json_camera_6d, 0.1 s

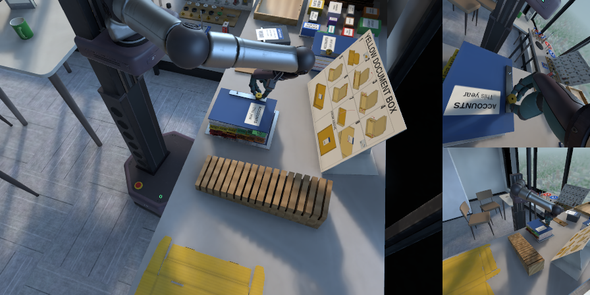R 139 -195 1043, 1 53 85, -74 -56 37, 12, tips 13 32 124, 23 63 125, 6 55 123, -10 43 56, -22 42 51. Base. Camera 882, -2 -54 -84
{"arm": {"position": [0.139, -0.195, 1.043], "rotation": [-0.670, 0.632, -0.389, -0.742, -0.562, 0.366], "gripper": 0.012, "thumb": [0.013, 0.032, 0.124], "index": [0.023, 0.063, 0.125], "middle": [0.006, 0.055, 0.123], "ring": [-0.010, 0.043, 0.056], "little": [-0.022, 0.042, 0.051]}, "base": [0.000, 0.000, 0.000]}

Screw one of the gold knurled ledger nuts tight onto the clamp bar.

{"arm": {"position": [0.139, -0.194, 1.042], "rotation": [-0.678, 0.625, -0.386, -0.735, -0.569, 0.369], "gripper": 0.000, "thumb": [0.025, 0.050, 0.117], "index": [0.021, 0.049, 0.120], "middle": [0.005, 0.056, 0.123], "ring": [-0.011, 0.043, 0.056], "little": [-0.021, 0.041, 0.051]}, "base": [0.000, 0.000, 0.000]}
